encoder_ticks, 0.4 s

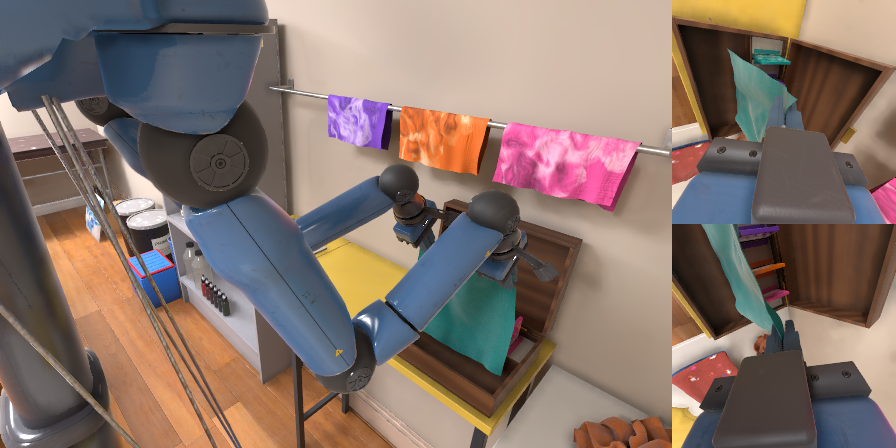R joints 10 19 112 9 -96 -101, 619 -274 259, 57 5 -82, 82 7 57, 6. L joints -39 30 92 -23 -94 126, 602 -89 259, 57 5 -82, 81 7 58, 6. Torso joints 795. Base. Camera -42 -568 693, 55 71 -44, 79 -61 1
2158,2259,3317,2145,955,896,6,1609,2394,3090,1783,973,3482,6,795,0,0,2048

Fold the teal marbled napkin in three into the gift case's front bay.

2161,2215,3320,2146,997,887,0,1599,2359,3091,1779,1001,3503,0,795,0,0,2048
